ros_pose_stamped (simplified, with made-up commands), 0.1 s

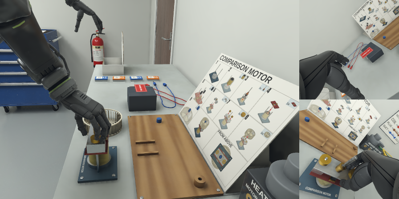R 428 -87 969, 0 0 -100, 97 -25 0, 32, tips 14 19 105, 18 61 105, 4 67 107, -11 70 103, -23 63 91. L 385 421 1168, 0 0 -100, -100 0 0, 81, tips 13 10 103, 18 -89 104, 3 -90 105, -11 -90 102, -24 -88 86. Base. Camera 486 -562 1266, 16 90 -40, 99 -16 4
right_pose: {position: {x: 0.4280, y: -0.0869, z: 0.9690}, orientation: {x: 0.790, y: 0.613, z: 0.001, w: 0.001}}
right_gripper: {position: 0.0324}
right_thumb: {thumb_x: 0.0138, thumb_y: 0.0188, thumb_z: 0.1045}
right_index: {index_x: 0.0176, index_y: 0.0609, index_z: 0.1051}
right_middle: {middle_x: 0.0043, middle_y: 0.0667, middle_z: 0.1065}
right_ring: {ring_x: -0.0106, ring_y: 0.0697, ring_z: 0.1031}
right_little: {little_x: -0.0232, little_y: 0.0627, little_z: 0.0914}
left_pose: {position: {x: 0.3855, y: 0.4214, z: 1.1680}, orientation: {x: 0.707, y: -0.707, z: 0.000, w: 0.003}}
left_gripper: {position: 0.0806}
left_thumb: {thumb_x: 0.0126, thumb_y: 0.0104, thumb_z: 0.1033}
left_index: {index_x: 0.0177, index_y: -0.0891, index_z: 0.1042}
left_middle: {middle_x: 0.0033, middle_y: -0.0896, middle_z: 0.1052}
left_ring: {ring_x: -0.0106, ring_y: -0.0901, ring_z: 0.1021}
left_little: {little_x: -0.0237, little_y: -0.0879, little_z: 0.0857}
base: {forward: 0.0000, left: 0.0000, turn_left: 0.000}

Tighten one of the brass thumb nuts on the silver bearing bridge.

right_pose: {position: {x: 0.4187, y: -0.1037, z: 0.9685}, orientation: {x: 0.792, y: 0.611, z: -0.001, w: 0.000}}
right_gripper: {position: 0.0306}
right_thumb: {thumb_x: 0.0122, thumb_y: 0.0173, thumb_z: 0.1045}
right_index: {index_x: 0.0178, index_y: 0.0612, index_z: 0.1058}
right_middle: {middle_x: 0.0033, middle_y: 0.0597, middle_z: 0.1045}
right_ring: {ring_x: -0.0106, ring_y: 0.0587, ring_z: 0.1011}
right_little: {little_x: -0.0231, little_y: 0.0628, little_z: 0.0914}
left_pose: {position: {x: 0.3838, y: 0.4207, z: 1.1690}, orientation: {x: 0.707, y: -0.707, z: 0.000, w: 0.002}}
